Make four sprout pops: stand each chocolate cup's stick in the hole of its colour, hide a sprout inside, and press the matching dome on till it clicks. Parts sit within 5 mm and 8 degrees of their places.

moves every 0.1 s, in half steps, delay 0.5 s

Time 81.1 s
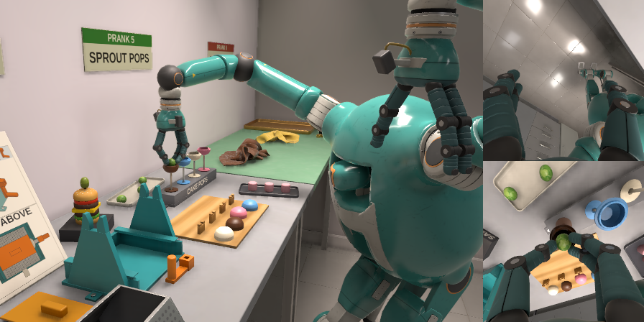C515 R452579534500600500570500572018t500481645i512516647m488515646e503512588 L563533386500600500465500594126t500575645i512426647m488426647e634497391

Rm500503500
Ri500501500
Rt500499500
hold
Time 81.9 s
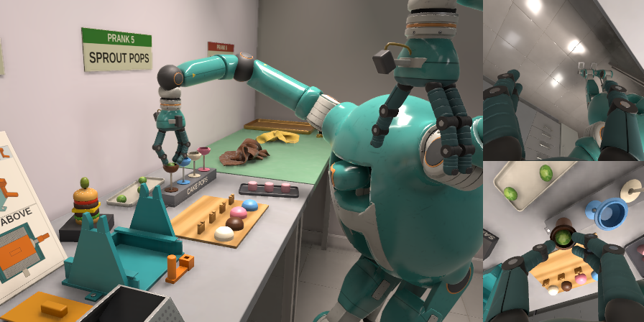C515 R452578534500600500570500572025t500478645i512521647m488521646e503512588 L563533386500600500465500594126t500575645i512426647m488426647e634497391

hold
R500496500
R499490502
R494476510500500502500
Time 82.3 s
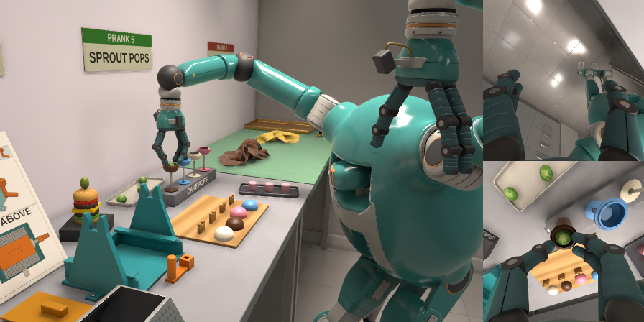C515 R452578534500600500570500572026t500478645i512521647m488521646e503512588 L563533386500600500465500594126t500575645i512426647m488426647e634497391

R486466520501500504500t500498500i500503500m500502500
R470470540502500508500
R456484559501500512500m500502500
R447510572501500514500
R442532577501500514500
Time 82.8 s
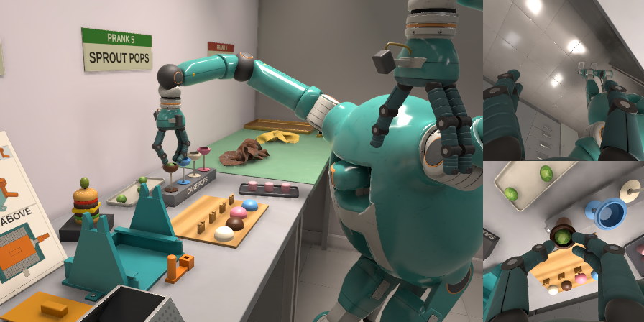C515 R451576535499600500570500572026t500478645i512521647m488521646e504512588 L563533386500600500465500594126t500575645i512426647m488426647e634497391

R442550577502500516500e506520527
R443558575502500516500
R448558569501500514500
R453554564501500512500
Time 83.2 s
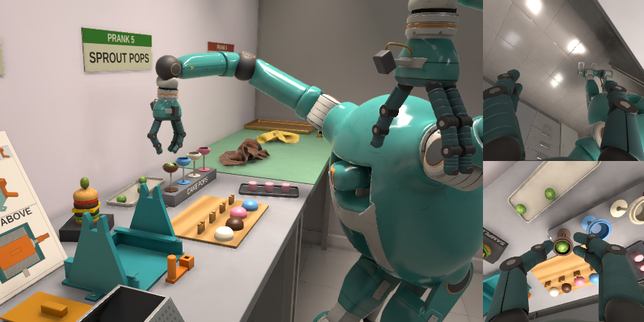C515 R444572544493600501569505572030t500476645i512523647m488523646e506513593 L563533386500600500465500594126t500575645i512426647m488426647e634497391

R463544552500500510500
R473532535500500508500
R484518520
R492508508
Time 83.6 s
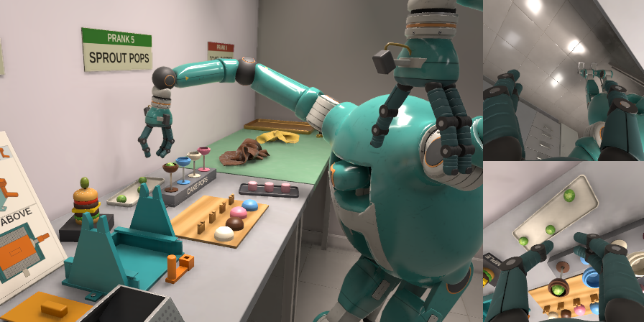C515 R431585563481598502568512572031t500476645i512524647m488523646e506518598 L563533386500600500465500594126t500575645i512426647m488426647e635497391

hold
R500500500
hold
R500500500
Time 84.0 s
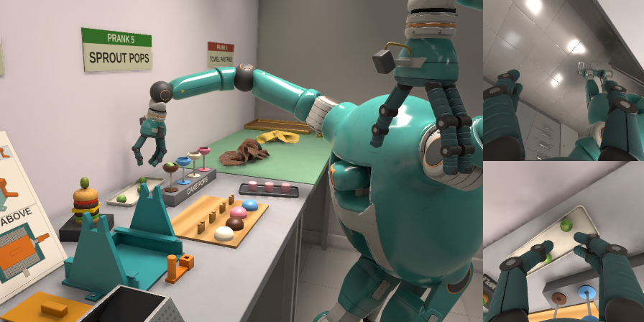C515 R425592571476597502568515572031t500476645i512524647m488523646e506522600 L563533386500600500465500594126t500575645i512426647m488426647e635497391

R500502500
R498508500
R498516500
R494532499
R490548500
R488550501502500500500
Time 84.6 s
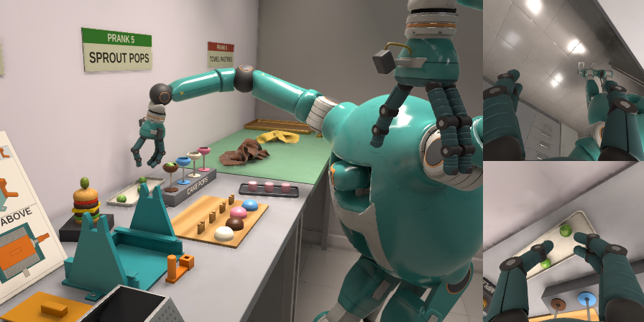C515 R424592572476597502568515572031t500476645i512524647m488523646e506522600 L563533386500600500465500594126t500575645i512426647m488426647e634497391

R490542502t500504500i500495500m500496500
R494528501i500494500m500495500
R496514501t500504500
R498504500t500504500i500494500m500495500
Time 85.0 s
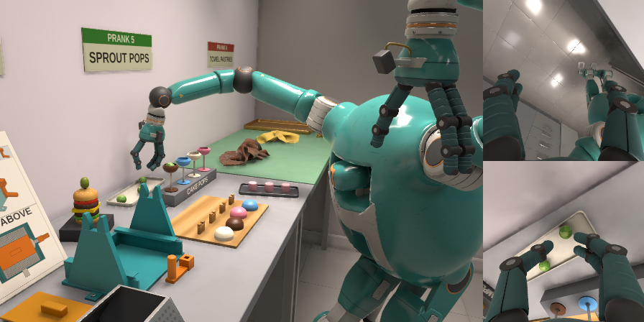C515 R423597572476597502568515572031t500476645i512524647m488523646e504525598 L564533386500600500465500594126t500575645i512426647m488426647e635497391

Rt500504500i500494500m500495500
Rt500499500i500499499m500495500
Rt500499500i500500499m500495500
Rm500495500
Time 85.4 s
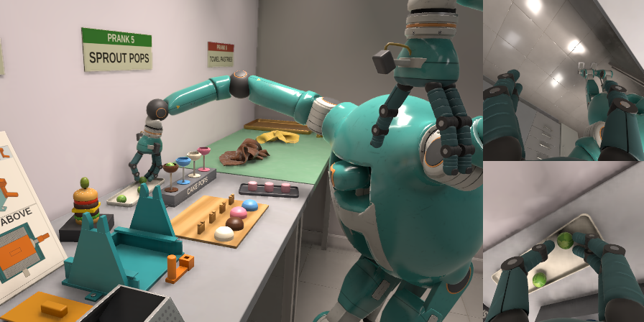C515 R421605572476597503568514572023t500479645i512519647m488520646e502527597 L563533386500600500465500594126t500575645i512426647m488426647e634497391

Rt500505499i500496499m500499499
hold
hold
R500496500
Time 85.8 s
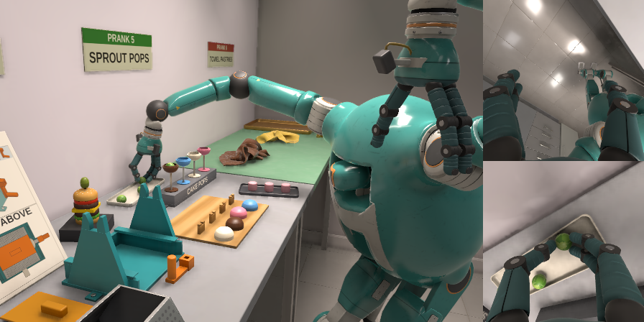C515 R421605572476597503568515572019t500480646i512517647m488515647e502527597 L563533386500600500465500594126t500575645i512426647m488426647e634497391

R501486498m500498499
R507474496500500498500i500496499m500497499e504486501
R519460492499500496500e512476506
R531444485499500494500t500504499
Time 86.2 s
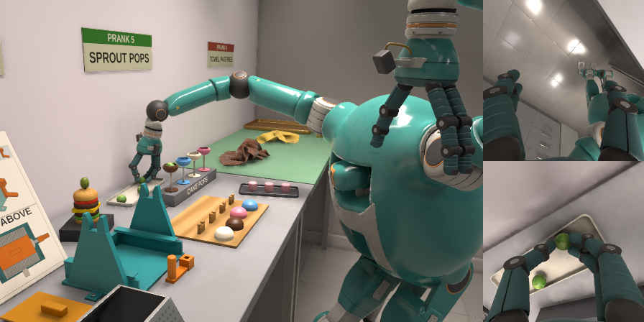C515 R421605572476597503568515572018t500481646i512516646m488515646e502527597 L563533386500600500465500594126t500575645i512426647m488426647e634497391

R546432477500500490500i500496499
R557424470499500486500
R564424467498500484500i500495499
R570424465498500484500t500505498m500497499
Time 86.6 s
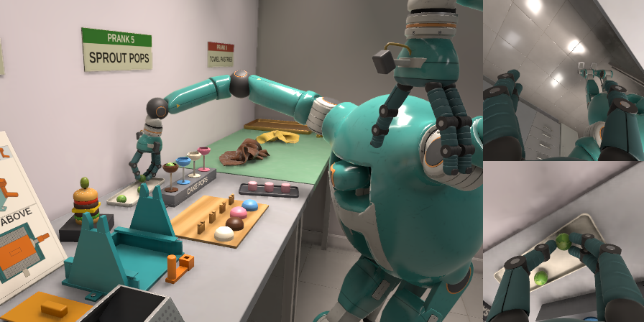C515 R423600571477597503568514572017t500481646i512516647m488514646e503525597 L563533386500600500465500594126t500575645i512426647m488426647e634497391

R572430465498500484500
R572442465498500484500i500495498
R568460466499500486500i500494498e513482505
R561480470499500488500e513484505
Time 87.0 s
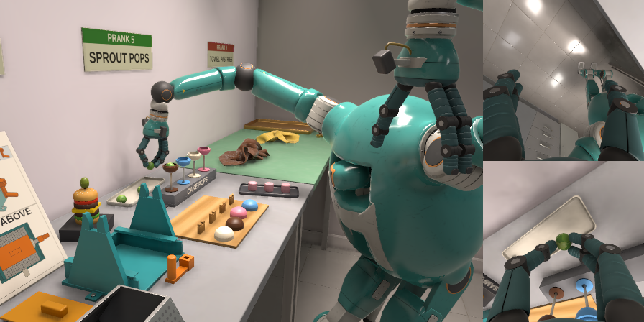C515 R435585565486599502569509572016t500482646i512516647m488514646e508518600 L563533386500600500465500594126t500575645i512426647m488426647e634497391

R546494475
R531502483499500496500
R519504492
R507504496500500498500
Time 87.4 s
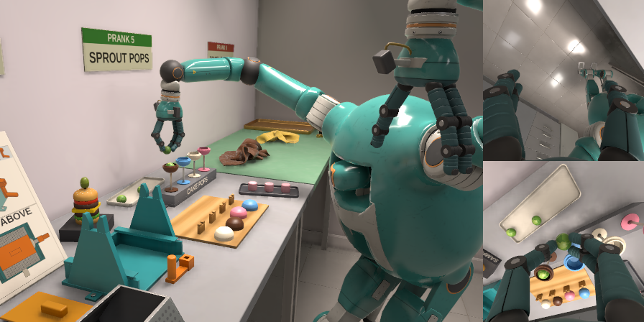C515 R450572557496600500570503572015t500482645i512515647m488514646e511514603 L563533386500600500465500594126t500575645i512426647m488426647e634497391

hold
hold
R500500500
hold
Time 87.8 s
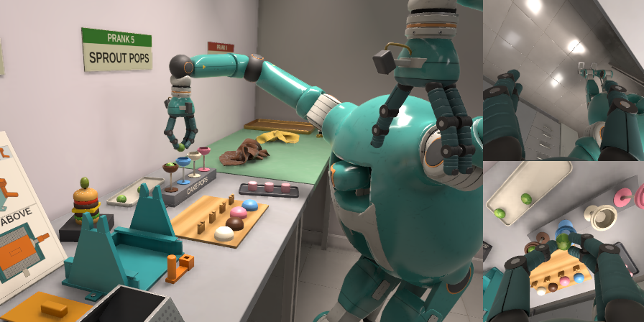C515 R458572553499600500570501572015t500482645i512515647m488514646e513513604 L563533386500600500465500594126t500575645i512426647m488426647e634497391

hold
R500502500
R502506500
R502516501
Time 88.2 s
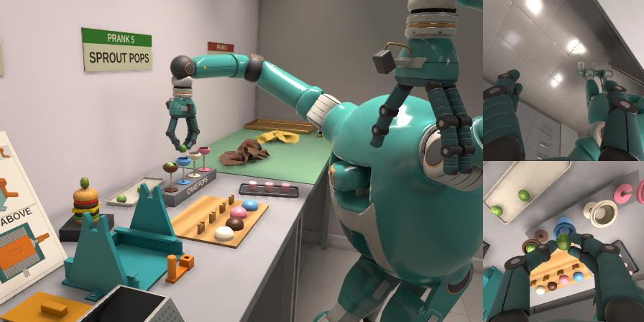C515 R458572553500600500570500572015t500482645i512515647m488514646e513513604 L563533386500600500465500594126t500575645i512426647m488426647e634497391

R502524501
R502526500
R502522500
R500516500
R500508500t500503499i500495498m500498500
Rt500501500i500498500m500499500
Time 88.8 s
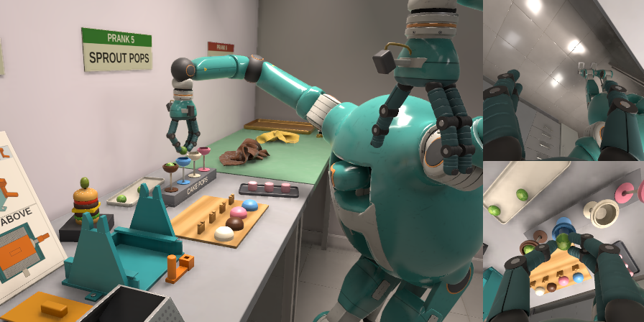C515 R459576553500600500570500572015t500482645i512515647m488514646e513514604 L563533386500600500465500594126t500575645i512426647m488426647e634497391

Rt500499500i500501500m500501500
Rt500498500i500502500m500502500
Rt500497500i500504500m500504500
Rt500497500
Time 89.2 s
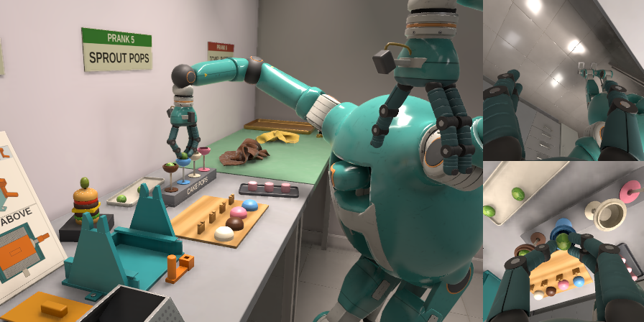C515 R459579553500600500570500572015t500482645i512515647m488514646e513515604 L563533386500600500465500594126t500575645i512426647m488426647e634497391

Rt500499500i500504500m500504500
Rm500503500
Rm500503500
Rt500499500
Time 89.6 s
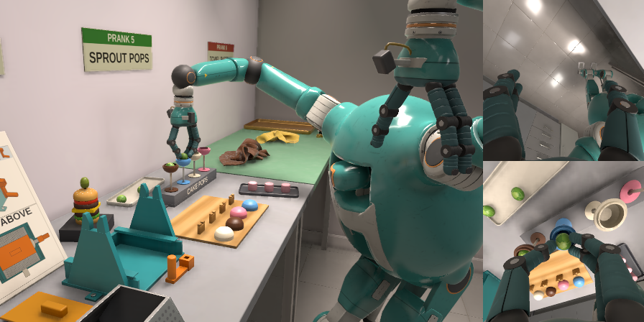C515 R459579553500600500570500572020t500480645i512517647m488516646e513515604 L563533386500600500465500594126t500575645i512426647m488426647e634497391

hold
hold
R500498500
R498496500
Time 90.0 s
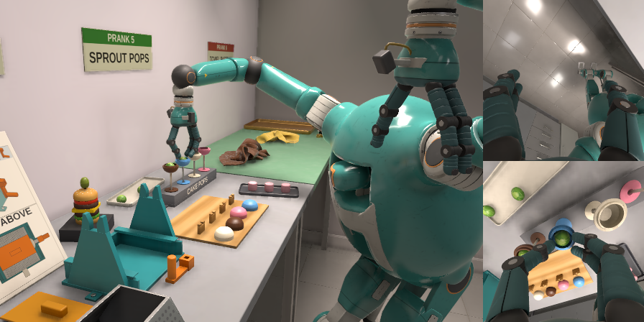C515 R459579553500600500570500572025t500479645i512521647m488520646e513515605 L563533386500600500465500594126t500575645i512426647m488426647e634497391

R494490499500496500500
R489484498500492500500t500498500i500502499m500503500
R476482495500486500500
R461486493500480500500i500502500
R448500489500472500500
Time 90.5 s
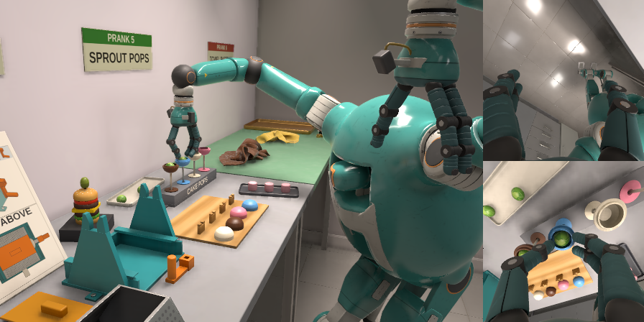C515 R459578553500600500570500572026t500478645i512521647m488521646e513515604 L563533386500600500465500594126t500575645i512426647m488426647e634497391

R442512489500466500500
R440524489500464500500
R442534489500462500500e466514452
R442542489500462502500e468516452
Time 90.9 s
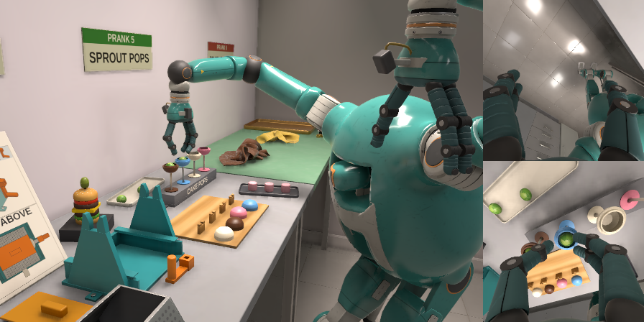C515 R452575552500600500560500580030t500476645i512523646m488523646e510514601 L564533386500600500465500594126t500575645i512426647m488426647e634497391

R444546488500462502500
R449544491500466502500
R455542492500470500500
R466532494500478500500
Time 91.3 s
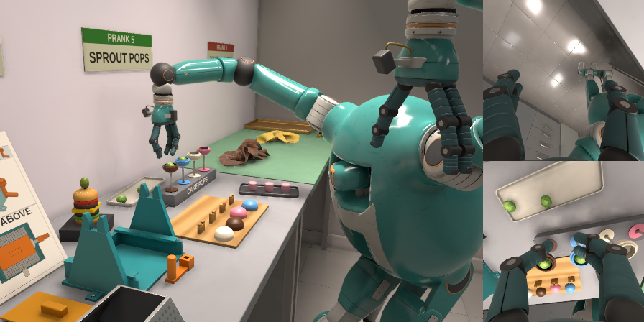C515 R441580550501600500539500592031t500476645i512523647m488524646e503517591 L563533386500600500465500594126t500575645i512426647m488426647e634497391

R474522496500486502500
R485510497499492502500
R493504497
R498502500
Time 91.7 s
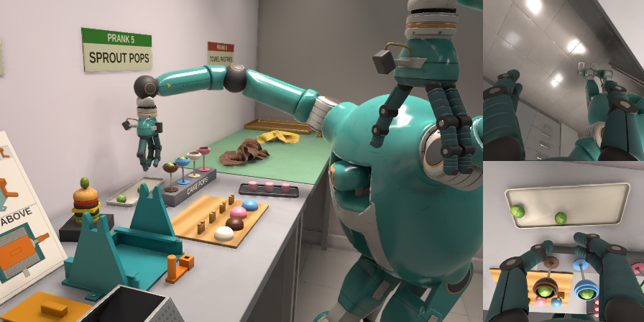C515 R430589548501600500515500599031t500476645i512523647m488524646e496523581 L563533386500600500465500594126t500575645i512426647m488426647e634497391

hold
hold
hold
R500506500
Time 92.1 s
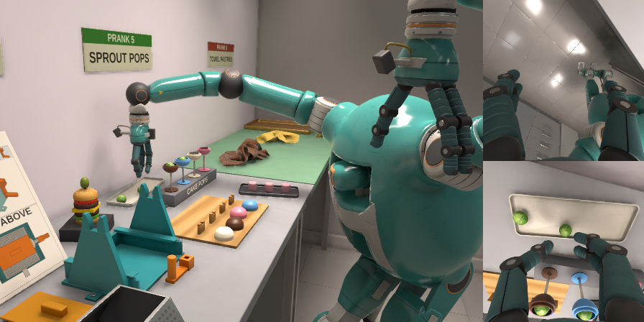C515 R426592547500600499507501600031t500476645i512523647m488524646e494526577 L563533386500600500465500594126t500575645i512426647m488426647e635497391

R500514500
R500534500502500500500
R500548500
R500552500
R500544500t500504500i500496500m500496500
R500528500t500505500i500495500m500495500
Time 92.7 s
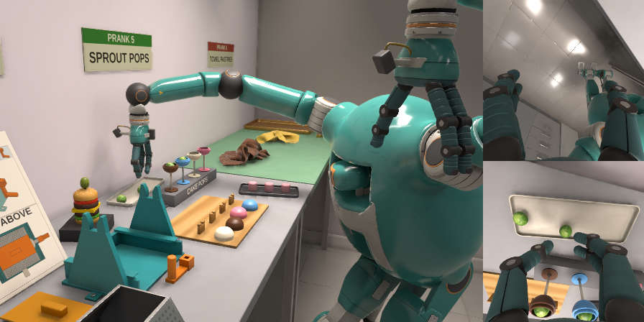C515 R426593548500600500508500600031t500476645i512523647m488524646e494527577 L563533386500600500465500594126t500575645i512426647m488426647e635497391

R500514500t500505500i500495500
Rt500505500i500495500m500495500
R500502500t500505500i500495500m500495500
Rt500499500i500499500m500495500
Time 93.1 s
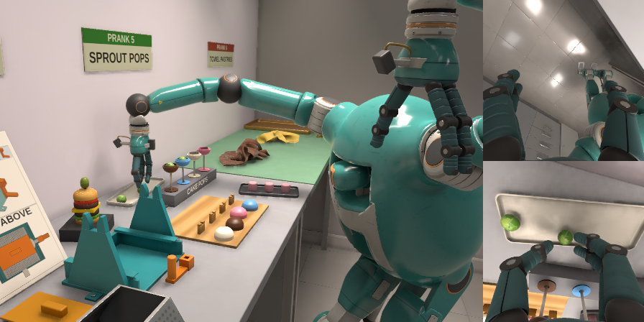C515 R426603548500600500508500600031t500476645i512523647m488524646e493531577 L563533386500600500465500594126t500575645i512426647m488426647e634497391

Rt500502499i500498499m500499499
Rt500506497i500496498m500497498
Rt500507498m500498499
hold
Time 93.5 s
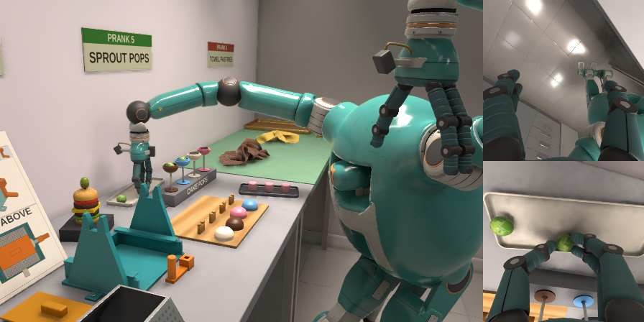C515 R426605548500600500508500600019t500482646i512518647m488518647e493532577 L563533386500600500465500594126t500575645i512426647m488426647e635497391

R500498500i500496499m500497499
R502496500
R504486501
R508474506
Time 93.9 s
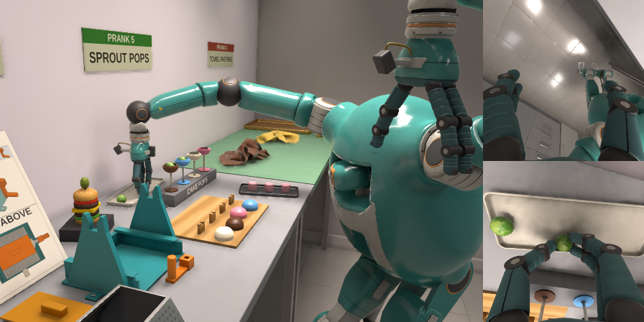C515 R426606548500600500508500600018t500482645i512517646m488517646e493532577 L563533386500600500465500594126t500575645i512426647m488426647e634497391

R520456514
R534444523
R551432533
R562428539e549452571
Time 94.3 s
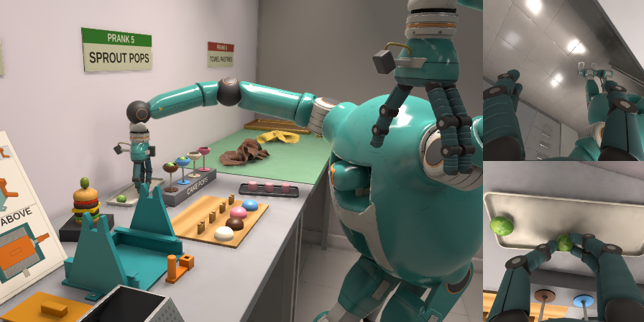C515 R426605548500600500508500600017t500483645i512517646m488517646e493531578 L563533386500600500465500594126t500575645i512426647m488426647e634497391

R570426545
R572428547
R572432547
R570440547
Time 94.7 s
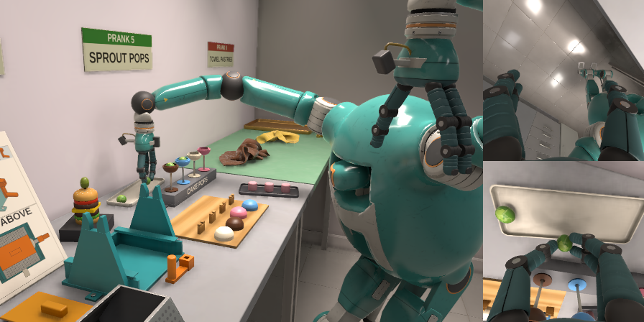C515 R432595551500600500508500600016t500483645i512517646m488517646e498524587 L563533386500600500465500594126t500575645i512426647m488426647e635497391

R568460544
R560478539
R548492532500500500500
R534500521
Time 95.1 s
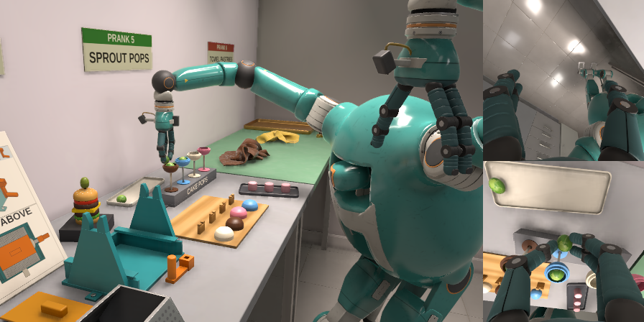C515 R447579561500600500508500600016t500483645i512517646m488517646e511517604 L563533386500600500465500594126t500575645i512426647m488426647e634497391

R519504512
hold
hold
R500500500
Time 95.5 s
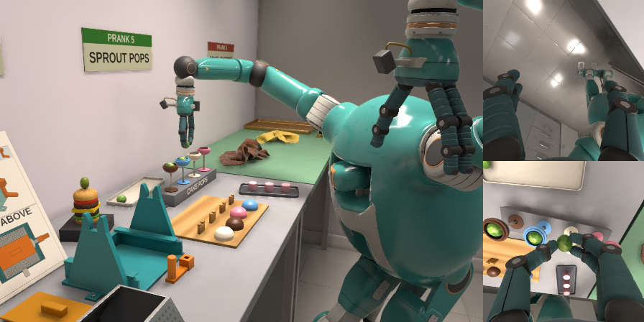C515 R462572570499600500508500600016t500483645i512517646m488517646e521519615 L563533386500600500465500594126t500575645i512426647m488426647e634497391

hold
hold
R500504500
R500508500
